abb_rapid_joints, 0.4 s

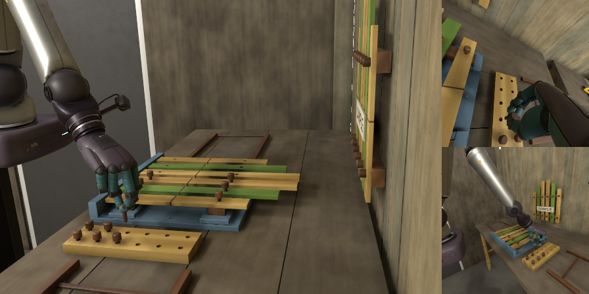R joints 33 30 5 121 4 -7 -7, 473 -204 78, 0 0 -100, 90 -44 0, 7, tips 15 36 124, 24 56 126, 6 59 125, -10 41 57, -21 40 52. Torso joints 649. Base. Camera 837 -834 362, -25 93 -26, 97 25 -5
MoveAbsJ [33.1,29.6,5.0,120.6,3.6,-7.2,-7.0], vmax, fine, tool0;
g_MoveTo 7.0;
Set_thumb [15.3,35.7,123.9];
Set_index [24.1,56.3,125.5];
Set_middle [5.7,59.1,124.6];
Set_ring [-9.6,40.9,57.4];
Set_little [-21.4,40.5,52.2];
Set_torso [649.4];
Set_base [0.0,0.0,0.0];

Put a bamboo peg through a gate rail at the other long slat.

MoveAbsJ [33.6,21.7,8.8,123.8,2.4,-2.2,-7.7], vmax, fine, tool0;
g_MoveTo 0.0;
Set_thumb [16.7,46.1,120.0];
Set_index [22.9,49.8,123.4];
Set_middle [5.6,53.6,122.4];
Set_ring [-10.6,43.3,55.6];
Set_little [-21.6,41.9,50.8];
